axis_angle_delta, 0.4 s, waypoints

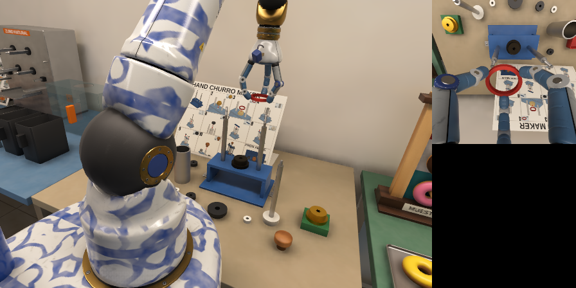R 560 -39 321, 0 0 -100, 51 86 0, 55, tips 0 -35 147, 30 17 146, -31 18 147. Base. Camera -162 -204 511, 83 34 -44, 40 -91 5

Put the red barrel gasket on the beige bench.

position: 1.6 -10.3 -3.2; rotation: -0.31 0.95 -0.07 0.3; gripper: 4.0; thumb: 0.0 0.5 -0.1; index: -0.5 -0.4 -0.1; middle: 0.6 -0.5 -0.1
base: 0.0 0.0 0.0
